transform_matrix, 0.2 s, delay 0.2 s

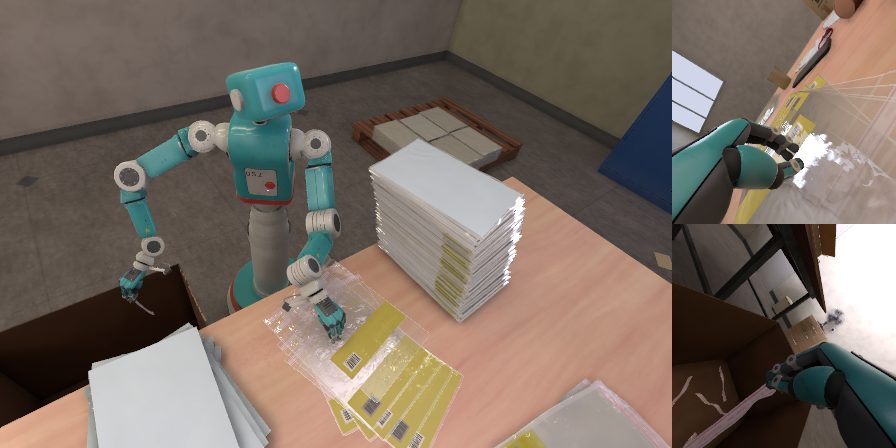R 351 -346 571, 28 -14 -95, 84 -44 31, 0, tips 11 29 83, 16 32 83, 5 34 84, -6 27 40, -14 26 36. L 539 219 760, 31 26 -91, -70 -58 -41, 4, tips 10 -24 82, 16 -38 83, 4 -37 83, -6 -26 44, -14 -25 39. Camera 933 151 1531, -70 7 -71, 0 100 10
right matrix: 0.459 0.843 0.280 0.351 0.889 -0.437 -0.139 -0.346 0.005 0.313 -0.950 0.571; gripper: 0.000; thumb: 0.011 0.029 0.083; index: 0.016 0.032 0.083; middle: 0.005 0.034 0.084; ring: -0.006 0.027 0.040; little: -0.014 0.026 0.036
left matrix: 0.639 -0.702 0.314 0.539 -0.769 -0.584 0.261 0.219 0.000 -0.409 -0.913 0.760; gripper: 0.004; thumb: 0.010 -0.024 0.082; index: 0.016 -0.038 0.083; middle: 0.004 -0.037 0.083; ring: -0.006 -0.026 0.044; little: -0.014 -0.025 0.039

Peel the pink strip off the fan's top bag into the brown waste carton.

right matrix: 0.460 0.843 0.278 0.349 0.888 -0.438 -0.140 -0.350 0.004 0.312 -0.950 0.517; thumb: 0.010 0.040 0.079; index: 0.014 0.029 0.081; middle: 0.004 0.028 0.081; ring: -0.006 0.028 0.040
left matrix: 0.639 -0.702 0.314 0.539 -0.769 -0.583 0.262 0.219 0.000 -0.409 -0.913 0.760; index: 0.015 -0.038 0.082; middle: 0.005 -0.038 0.083; little: -0.014 -0.025 0.040
